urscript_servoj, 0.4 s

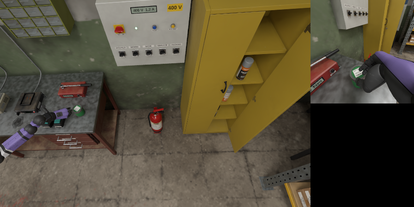R joints 43 -17 114 -3 -45 55, 351 -265 1012, 64 10 -76, 15 -99 0, 19, tips 15 30 122, 21 66 123, 4 63 123, -12 64 120, -28 65 108. Torso joints 477. Base. Camera -382 -1027 2236, 51 3 -86, -4 -100 -6
servoj([0.7503, -0.2928, 1.9934, -0.0466, -0.7837, 0.9574])
rq_move(202)
set_thumb([0.015, 0.030, 0.122])
set_index([0.021, 0.066, 0.123])
set_middle([0.004, 0.063, 0.123])
set_ring([-0.012, 0.064, 0.120])
set_little([-0.028, 0.065, 0.108])
set_torso([0.477])
set_base([0.000, 0.000, 0.0000])

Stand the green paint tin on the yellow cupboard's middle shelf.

servoj([0.7807, -0.2792, 1.9654, -0.0617, -0.7694, 0.9592])
rq_move(0)
set_thumb([0.015, -0.010, 0.122])
set_index([0.021, 0.104, 0.119])
set_middle([0.004, 0.105, 0.123])
set_ring([-0.012, 0.103, 0.120])
set_little([-0.028, 0.099, 0.100])
